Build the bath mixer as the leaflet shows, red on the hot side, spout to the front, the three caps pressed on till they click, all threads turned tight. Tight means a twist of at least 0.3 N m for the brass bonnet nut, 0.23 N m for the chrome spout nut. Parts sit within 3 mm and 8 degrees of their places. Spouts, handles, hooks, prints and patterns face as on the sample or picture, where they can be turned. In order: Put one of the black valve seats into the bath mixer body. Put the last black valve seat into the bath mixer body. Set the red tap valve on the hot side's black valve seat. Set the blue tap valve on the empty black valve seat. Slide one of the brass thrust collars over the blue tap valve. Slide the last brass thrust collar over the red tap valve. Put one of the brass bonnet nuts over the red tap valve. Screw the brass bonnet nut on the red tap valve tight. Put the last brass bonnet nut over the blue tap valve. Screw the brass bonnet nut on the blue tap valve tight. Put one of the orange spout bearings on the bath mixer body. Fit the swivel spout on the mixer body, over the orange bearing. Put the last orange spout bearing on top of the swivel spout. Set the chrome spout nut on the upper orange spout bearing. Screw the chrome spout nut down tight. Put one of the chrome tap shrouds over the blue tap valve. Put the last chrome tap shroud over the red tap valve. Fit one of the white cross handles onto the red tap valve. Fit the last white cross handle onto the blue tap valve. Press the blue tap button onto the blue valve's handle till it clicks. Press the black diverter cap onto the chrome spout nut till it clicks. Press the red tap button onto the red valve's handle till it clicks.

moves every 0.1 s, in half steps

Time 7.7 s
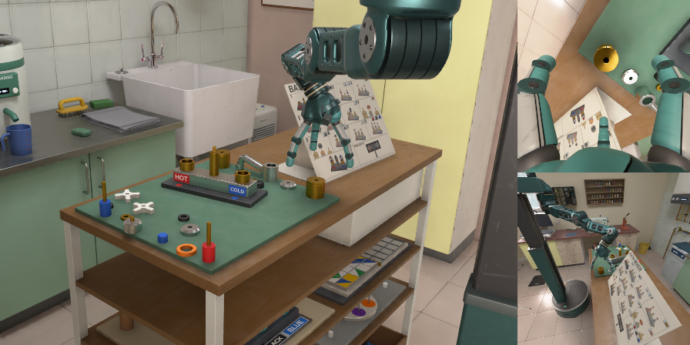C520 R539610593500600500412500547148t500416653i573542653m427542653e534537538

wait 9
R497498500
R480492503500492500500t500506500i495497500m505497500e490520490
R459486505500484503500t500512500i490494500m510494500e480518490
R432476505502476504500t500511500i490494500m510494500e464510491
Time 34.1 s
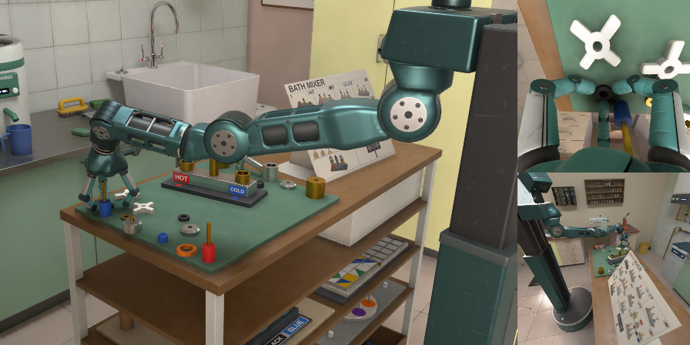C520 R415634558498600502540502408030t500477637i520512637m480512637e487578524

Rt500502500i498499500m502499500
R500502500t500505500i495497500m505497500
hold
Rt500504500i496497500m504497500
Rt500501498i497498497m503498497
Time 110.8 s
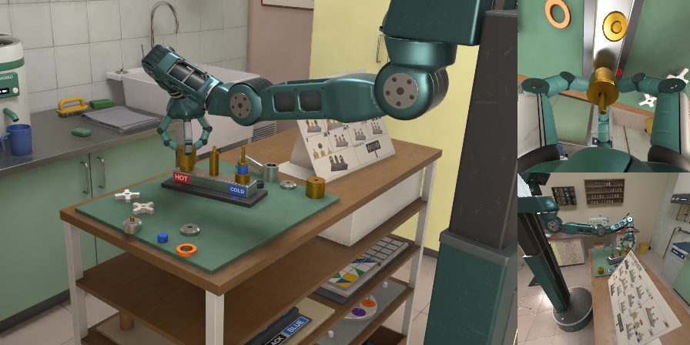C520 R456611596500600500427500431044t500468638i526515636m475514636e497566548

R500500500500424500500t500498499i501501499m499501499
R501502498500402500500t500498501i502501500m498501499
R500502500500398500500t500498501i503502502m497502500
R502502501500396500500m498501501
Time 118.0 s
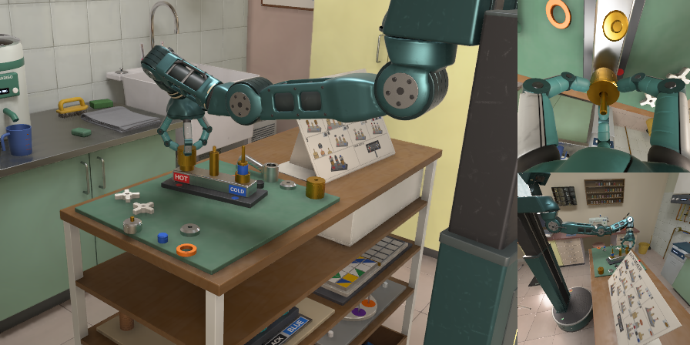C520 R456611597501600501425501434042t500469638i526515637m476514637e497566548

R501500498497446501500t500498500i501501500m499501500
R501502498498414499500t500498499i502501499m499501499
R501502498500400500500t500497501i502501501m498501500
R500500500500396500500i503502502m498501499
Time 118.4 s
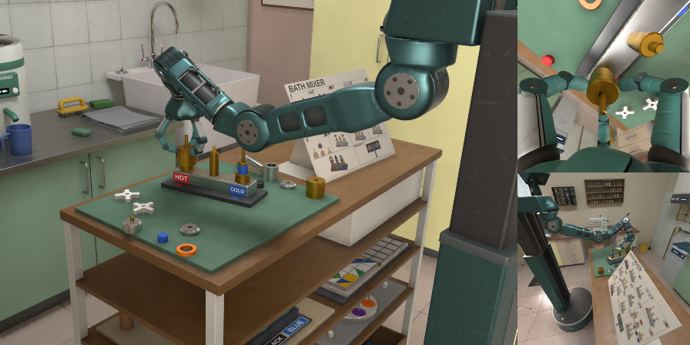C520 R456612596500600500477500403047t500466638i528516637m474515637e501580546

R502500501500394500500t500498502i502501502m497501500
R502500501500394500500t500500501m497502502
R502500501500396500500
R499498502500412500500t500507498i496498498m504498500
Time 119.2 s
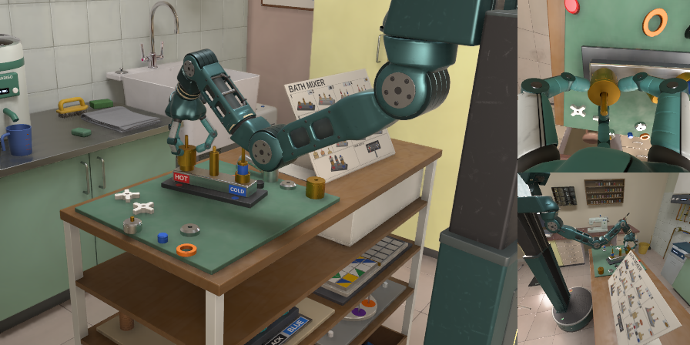C520 R456612596500600500559500419045t500468637i528516637m475514637e509591548

R501500498500556500500t500505498i492495496m509495495
R500500500500586500500t500510496i487492493m512493492
R499500502500598500500i489493494
R502498501500600500500t500510496
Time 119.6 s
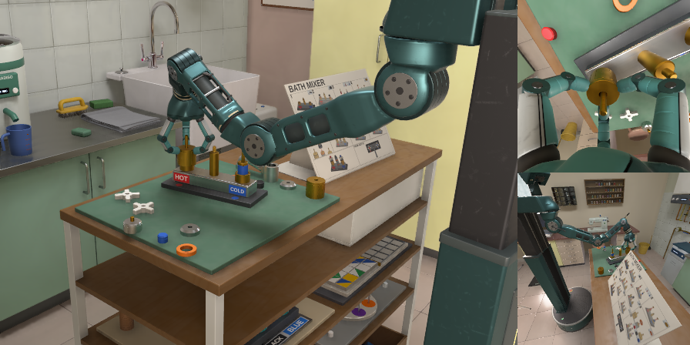C520 R456612596500600500502500400041t500469637i525514636m477513636e505587546

R502498501502600501500i490494495m511493494
R502498501502602501500i491494495m511493494
R502498501500602500500i491494495m511493494
R503498499500586500500t500506497i494496497m507496496
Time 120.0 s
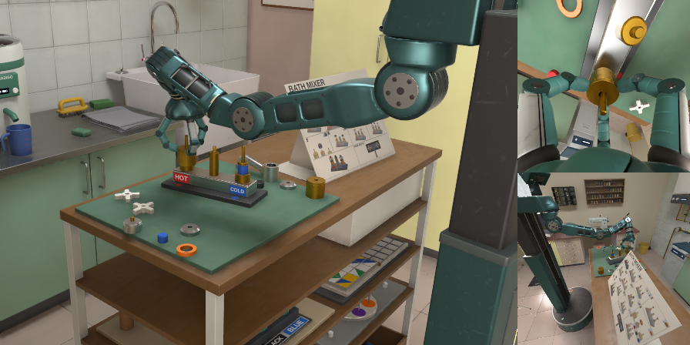C520 R456612596500600501435501424041t500469637i525514636m477513636e499573547

R503498499500552500500t500501500i499499500m501499500
R503500499499508502500t500499500i501500500m499500500
R503500499497456501500t500499500i501501500
R501500498498418499500t500498499i502501499m499501499
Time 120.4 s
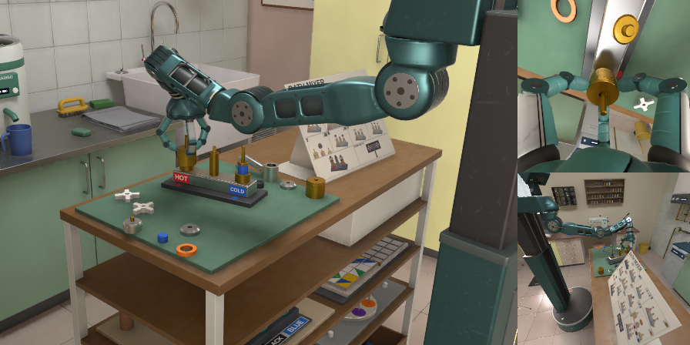C520 R456612596500600500441500420045t500467638i526515636m475515637e498570548

R500500500500402500500t500497501i502501501m498501499
R500502500500396500500t500497502i503502503m497502500
R502502501500396500500i502501502m498501500
R500500500500396500500t500500501m497501502
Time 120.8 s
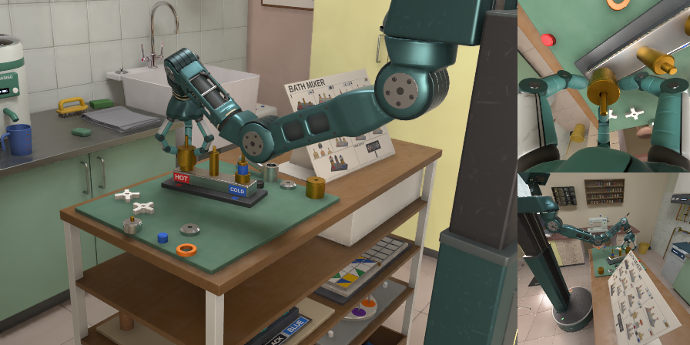C520 R456612596500600500511500401051t500464639i529517638m473516636e504585545

R502500501500396500500
R502500501500406500500t500506497i497498498m503498500
R502500501500444500500t500507497i496498498
R500498500500484500500i496498499
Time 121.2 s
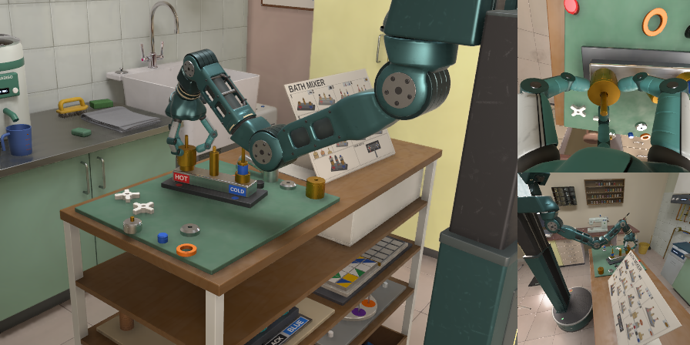C520 R456612596500600501560500420044t500469637i527516637m474515637e509591548

R501500498t500498500i501501500m505497499
R501500498t500499500i497498498m503498498
Rt500504498i491495495m507496496
Rt500509496i486492492m511494493
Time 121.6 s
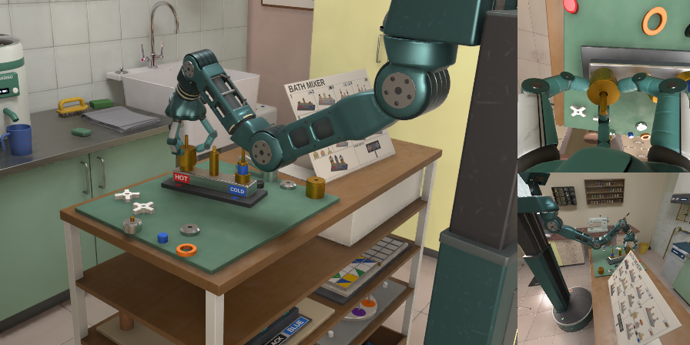C520 R456612596500600500559500419042t500469637i526515636m476514636e509591548

R500500500500510500500t500510496i487492493m511493493
R500500500500544500500
R500498500499580502500
R500498500500598500500m511493494
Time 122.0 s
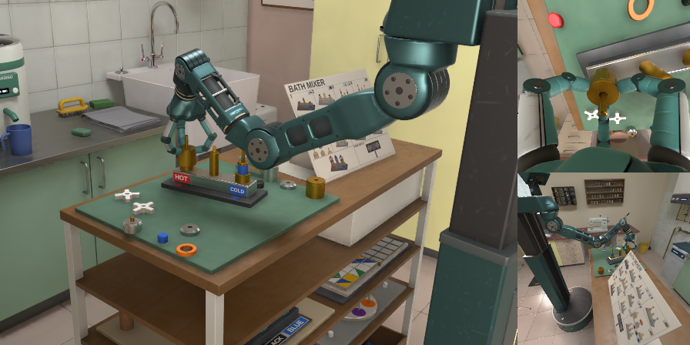C520 R456612596500600500524500403041t500470637i525514636m477514635e507589546

R500500500500602500500
R500500500500600500500
R501498498500600500500
R501498498500600500500
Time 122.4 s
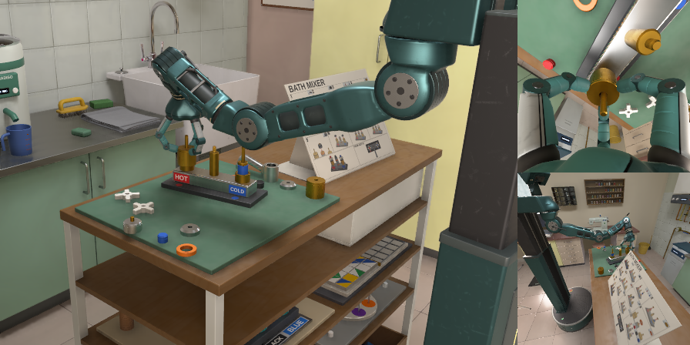C520 R456612596500600500453500412041t500470637i525514636m476514636e500578546

R501500498502592501500t500506497i492495496m508495496
R501498498502560501500t500502499i498498499m503498499
R501500498500518500500t500499500i501500500m499500500
R500500500498466499500t500499500i501501500
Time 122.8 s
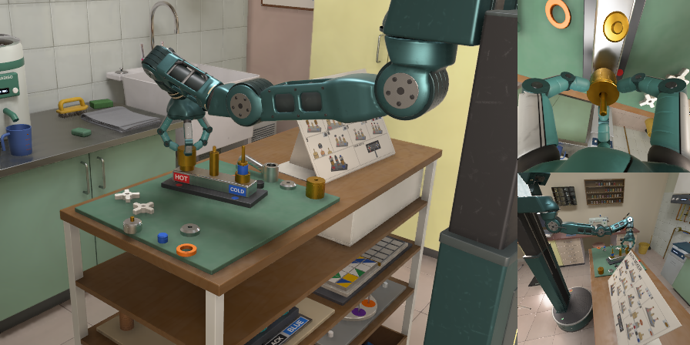C520 R456612597500600501428501431043t500469637i526515636m475514636e497566548

R500500500498424499500t500498500i502501500m499501499
R501500498500404500500t500498500i502501501m498501499
R501500498500398500500t500497502i503502503m498501500
R500500500500396500500t500497502i502501502m498501501
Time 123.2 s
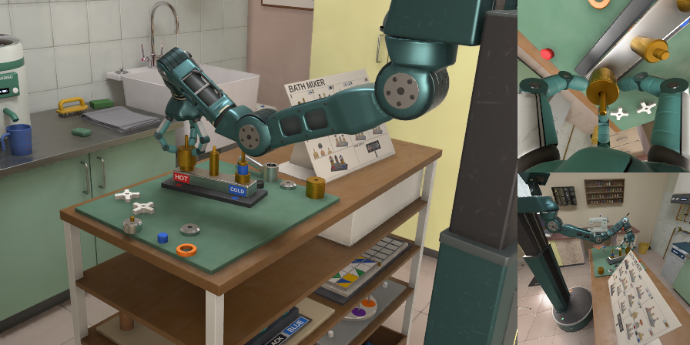C520 R456612596500600500488500401049t500466638i529516638m473516636e502582546

R501500503500394500500t500499501m498501502
R502500501500394500500m498501502
R502500501500400500500t500505497i498499498m502499500
R502500501500436500500t500507497i496498498m504498499
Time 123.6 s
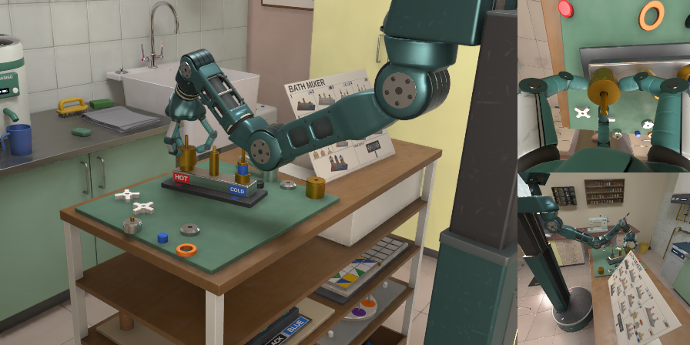C520 R456612596500600501557500418048t500468637i528516637m473516637e509590547

Rt500505498i496498499
R501502498500500500500t500498501i496498500m505497500
R501502498500510500500t500498501i498499499m502499499
R501500498500540500500t500503499i493496496m507496496
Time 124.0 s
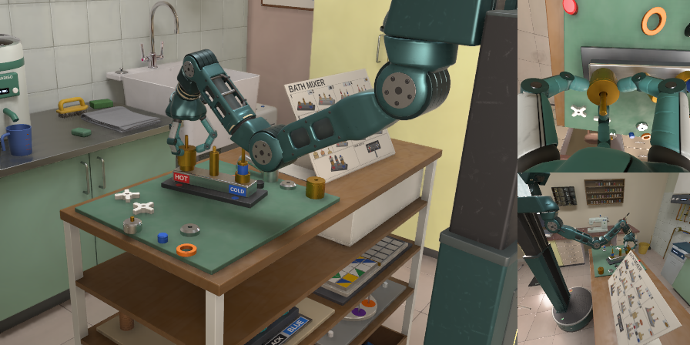C520 R456612596500600501556500417044t500468637i526515637m476514637e509591547

R500502500499576502500t500509496i489493493m510494493
R497500501500596500500t500510496i488493493m512493493
R498500499500600500500
R500500500500600500500t500509496i489493494
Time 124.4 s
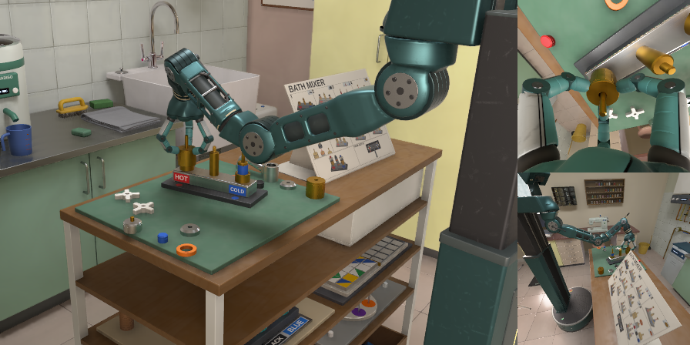C520 R456612596500600500491500400041t500470637i524514635m476514636e504586545

R500500500500600500500i489493494m511493494
R500500500500600500500m511493494
R500498500500596500500t500507497i492494496m509494495
R500498500500566500500t500503499i497498499m504498499
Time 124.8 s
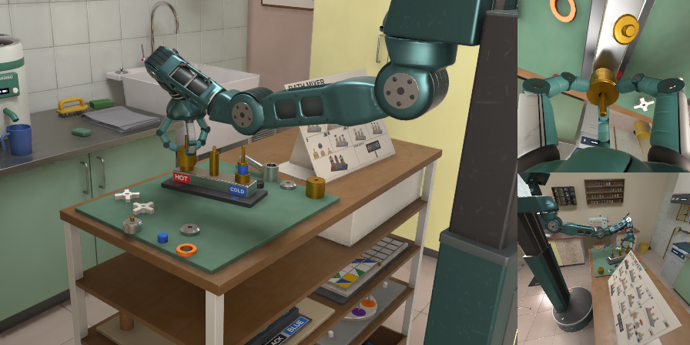C520 R456612596500600500429500429041t500470637i524514636m476514636e498571548

R500500500500528500500t500499500i501500500m499500500
R500500500500476500500
R500500500500432500500t500498500i501501500m498501500
R500502500500406500500t500498501i502501500m498501500
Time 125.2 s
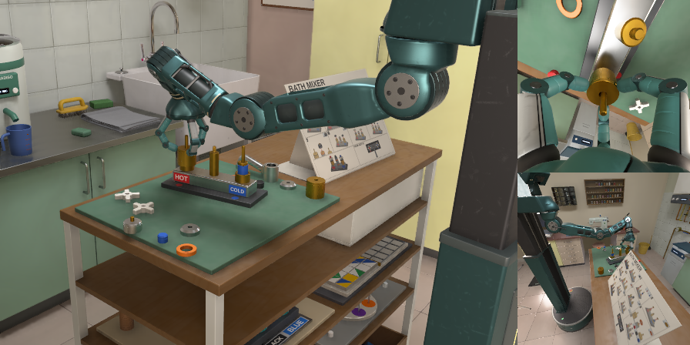C520 R456612596500600500449500414045t500467637i526515636m474515636e499573547

R500502500501398498500t500497502i503502502m497502501
R500500500501396498500m498501501
R502500501500394500500m498501502
R502500501500396500500
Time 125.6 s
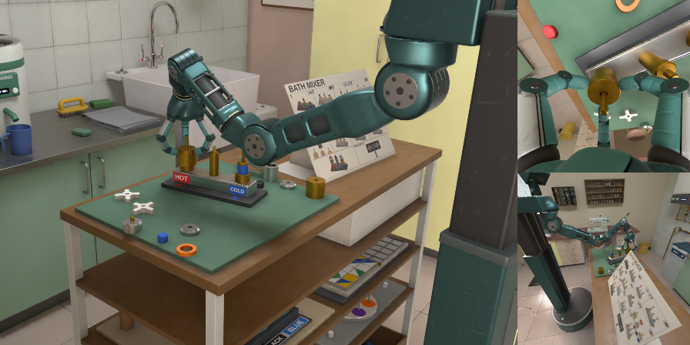C520 R456612596500600500523500403051t500465639i529517638m472516638e505587546

R502500501500398500500t500502499i499500499m500500499
R502500501500428500500t500507497i496498498m504498498
R502500501500472500500i496498499
Ri501500500m504498500
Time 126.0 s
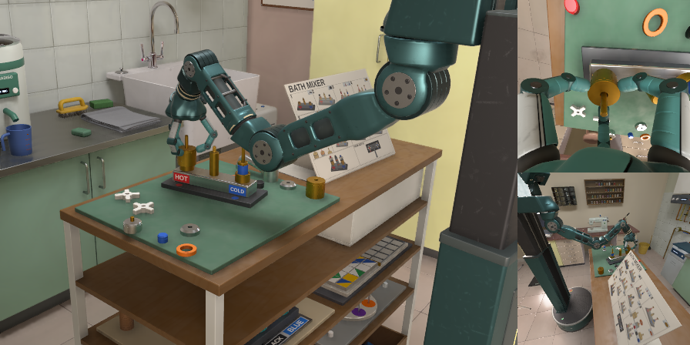C520 R456612597500600501559500419044t500470637i527516637m474515636e510591548

R501500498t500497501i499499499m501500500
Rt500501499i493496496m505497497
Rt500506497i488493493m510494494
R500500500500502500500t500510496i486492492m513493492
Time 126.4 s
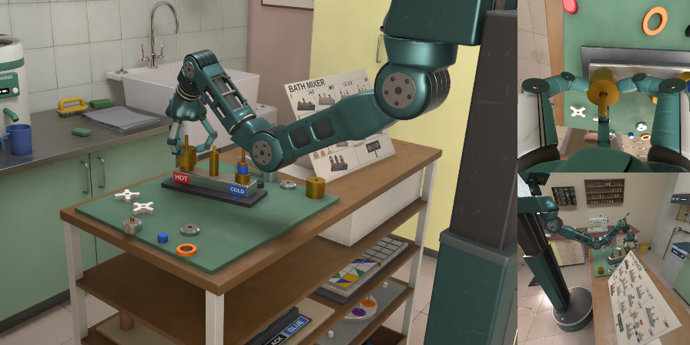C520 R456612596500600500559500419042t500469637i525515635m476514635e510591548

R500498500500530500500i487493494m511493494
R500498500500568500500
R500498500500592500500
R500498500500600500500
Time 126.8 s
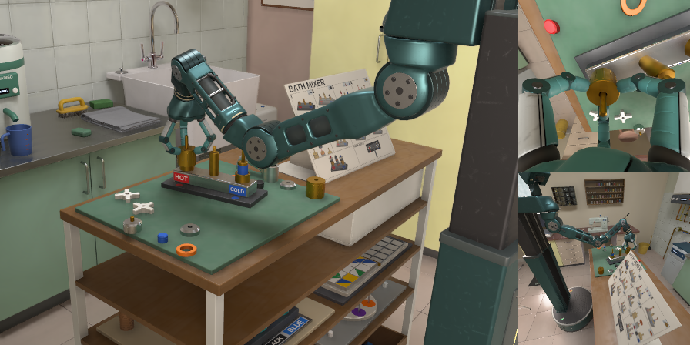C520 R456612596500600500513500401041t500469637i525514636m477513635e506588546

R500500500500602500500
R502500501500602500500
R502498501502600501500
R502498501500598500500t500508497i490494495m509494495
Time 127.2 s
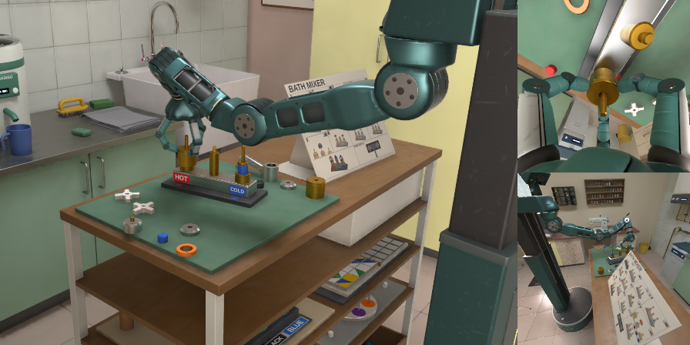C520 R456612596500600501444501417041t500469637i525514636m477513635e500576546

R503498499500574500500t500504499i495497498m504497498
R503500499500538500500t500499500i500500501m501500500
R500500500500486500500i501500500m499500500
R500500500499438502500t500498499i501501499
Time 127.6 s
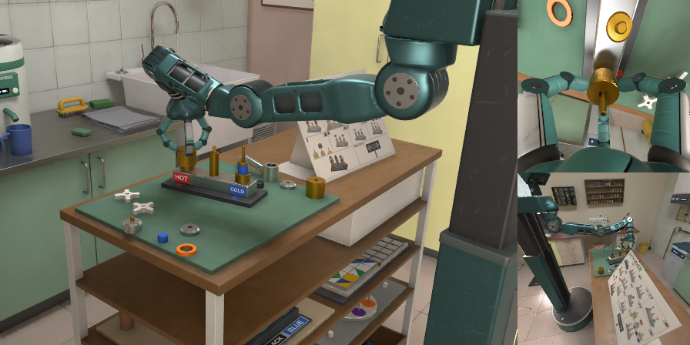C520 R456612597500600501433501426044t500468637i526515637m475514636e497567548

R501502498499408502500t500498500i501501499m499501499
R500502500500398500500t500496502i503502502m497502500
R500500500501396498500t500497503m497502501
R502500501501396498500t500499501m498501502
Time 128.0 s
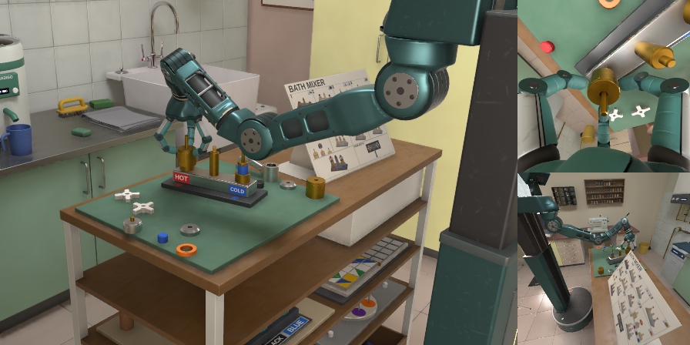C520 R456612596500600500500500400051t500464639i529517638m472516636e503584545

R502500501500396500500t500501500m498501502
R502500501500396500500
R502500501500418500500t500507497i496497498m504498499
R502500501500460500500
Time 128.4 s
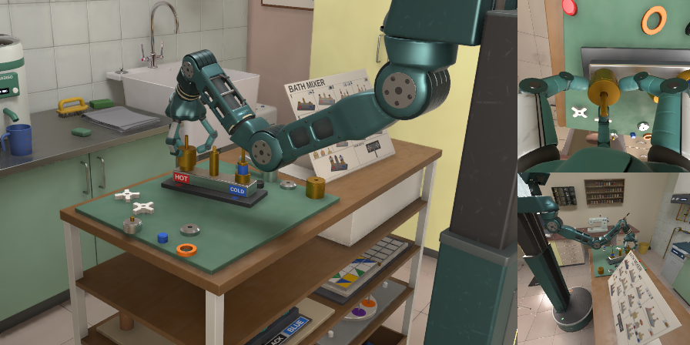C520 R456612596500600501560500420046t500469638i527516637m473516637e509591547

R501500498500492500500
R501500498500504500500t500497501i502501500
R501500498500526500500t500501500i494497497m505497497
R501500498499564502500t500506498i489493494m510494495
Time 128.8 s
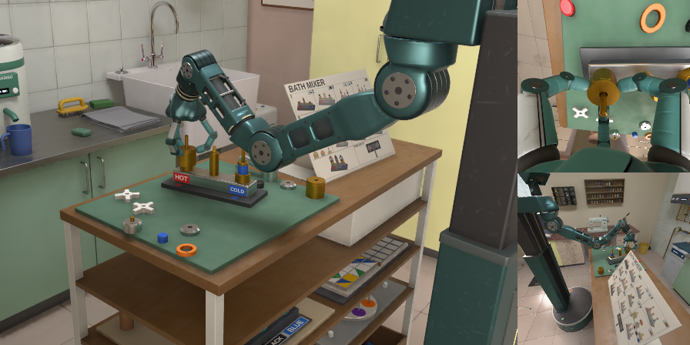C520 R456612596500600501549500413043t500468638i525515636m476514636e509591547

R500500500499590502500t500510496i485492492m513492492
R500500500500598500500i488493494
R500500500501600498500t500509496
R500498500500602500500
